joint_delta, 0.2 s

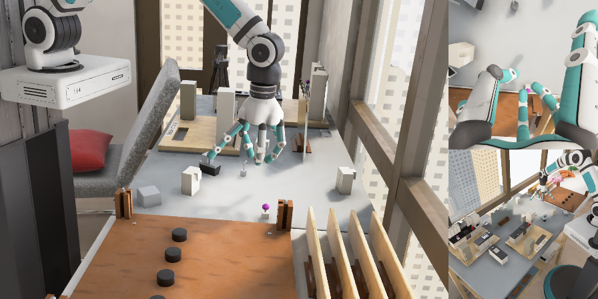R joints 1 42 90 1 49 29, 652 -12 105, -1 1 -100, 86 -51 -1, 32, tips 0 -24 147, 110 -36 132, 14 19 147, -14 19 146, -112 -36 129. Torso joints 762. Base. Camera 927 -974 518, -33 87 -37, 93 36 4

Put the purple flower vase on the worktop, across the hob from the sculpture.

R536556433498505530501t500500500i503499497m500500500r500500500l500500500 B500500500
